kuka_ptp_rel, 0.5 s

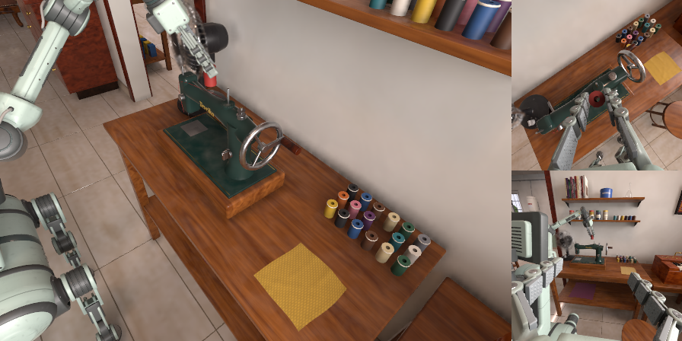R joints 66 39 -9 105 -48 80 -7, 422 -106 428, -12 99 -7, 97 10 -20, 116. L joints 40 134 -17 92 -76 96 48, 281 657 375, 21 46 -87, 91 -41 1, 28. Torso joints 231. Camera 848 309 682, -53 48 -70, 64 77 5

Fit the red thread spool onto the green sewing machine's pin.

R: PTP_REL {A1 -0.04, A2 0.05, A3 0.09, A4 0.04, A5 0.06, A6 0.01, A7 0.00}
L: PTP_REL {A1 -3.14, A2 -2.92, A3 -0.93, A4 -5.34, A5 -2.34, A6 -2.73, A7 -3.09}
L: GRIP(0.0)
